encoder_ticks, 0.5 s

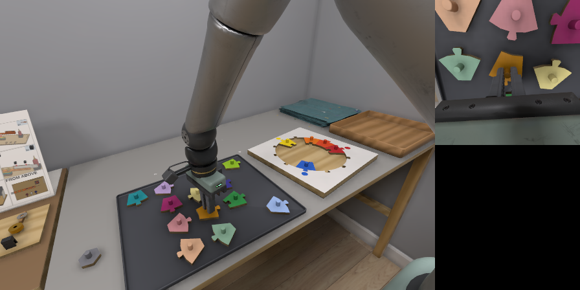R joints -32 36 -13 112 14 34 88, 485 174 28, 0 0 -100, 98 20 0, 11. Torso joints 495. Base. Camera 95 323 437, 79 -39 -47, -47 -88 -7
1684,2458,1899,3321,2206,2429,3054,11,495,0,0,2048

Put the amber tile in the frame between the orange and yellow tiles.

1762,2394,1893,3313,2171,2502,2935,0,495,0,0,2048
